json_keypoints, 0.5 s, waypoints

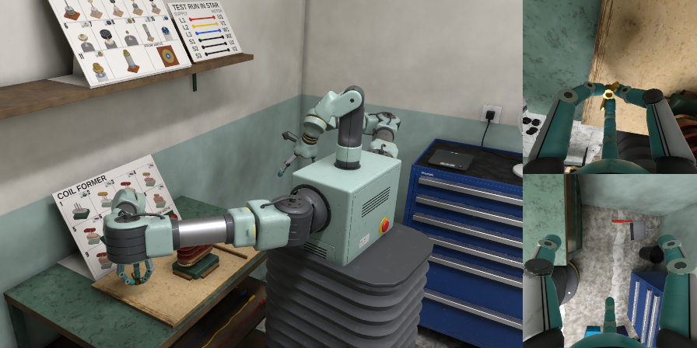R 430 -355 206, 39 -14 -91, -28 -96 3, 142, tips 0 -82 147, 71 41 147, -71 41 147. L 463 377 76, 0 0 -100, 81 -59 0, 14, tips 0 14 145, 14 -8 146, -13 -7 145. Camera -520 998 878, 59 -71 -39, -76 -65 1
{"right": {"points": [383.6, -338.3, 314.9, 453.2, -277.1, 203.7, 407.6, -432.6, 207.7], "thumb": [0.0, -81.9, 146.6], "index": [70.8, 40.8, 146.7], "middle": [-70.8, 40.8, 146.7]}, "left": {"points": [463.1, 377.8, 196.3, 476.4, 367.3, 76.3, 449.0, 387.2, 76.3], "thumb": [0.0, 13.9, 145.3], "index": [14.2, -8.0, 145.6], "middle": [-12.8, -7.0, 145.4]}}

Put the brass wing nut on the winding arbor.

{"right": {"points": [383.6, -339.1, 314.8, 453.2, -277.7, 203.6, 407.6, -433.2, 207.4], "thumb": [0.0, -81.8, 146.7], "index": [70.7, 40.8, 146.8], "middle": [-70.7, 40.8, 146.8]}, "left": {"points": [459.3, 311.3, 268.4, 468.1, 313.5, 148.3, 448.0, 309.5, 148.5], "thumb": [0.0, 8.0, 142.3], "index": [4.2, -3.0, 140.6], "middle": [-3.9, -3.1, 141.6]}}
